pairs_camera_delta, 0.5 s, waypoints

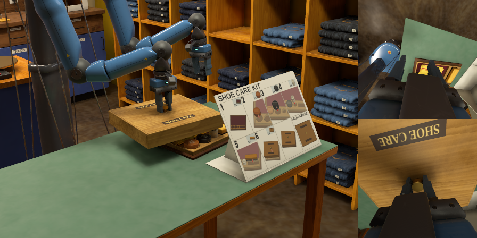R -56 -42 1825, 3 93 37, 83 -23 51, 30. L 107 -212 2125, 13 93 35, 70 16 -70, 60. Base. Camera 767, -3 -93 -37

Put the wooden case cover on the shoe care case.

R: position x=+114 y=-22 z=+46 rotation rx=-0.4 ry=-9.4 rz=-4.0 grip=-28 | L: position x=+0 y=+0 z=+0 | base forward=+0 left=+0 turn_left=+0.0
